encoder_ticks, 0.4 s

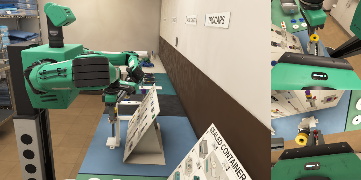R joints 111 46 -111 141 -85 75 -88, 360 -166 175, 0 0 -100, -1 -100 0, 15. L joints 85 32 -92 118 129 -43 123, 380 -74 224, -43 -74 -52, -86 52 -3, 5. Torso joints 680. Base. Camera 487 -1124 623, -2 95 -31, 100 3 2
3313,2568,781,3650,1076,2902,1048,15,3018,2417,999,3390,3513,1554,3445,5,680,0,0,2048

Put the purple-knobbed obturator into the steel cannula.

3334,2569,783,3650,1100,2903,1042,22,3100,2486,1023,3379,3423,1338,3187,50,679,0,0,2048
